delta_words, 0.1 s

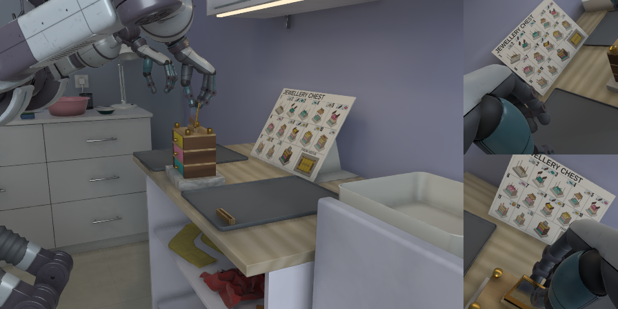R -111 135 1282, -10 99 6, 92 8 38, 0, tips 21 48 153, 34 69 154, 9 69 154. L -273 119 1597, 5 100 0, -100 5 8, 28, tips 22 -34 153, 34 -83 155, 9 -82 154. Base. Camera 388, 0 23 97, 100 0 0

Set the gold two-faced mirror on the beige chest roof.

R right 1 down 2 tipaway 0 close 1t503522492i498490496m499490495 L right 0 open 1t500500500i500500500m500500500 B500500500
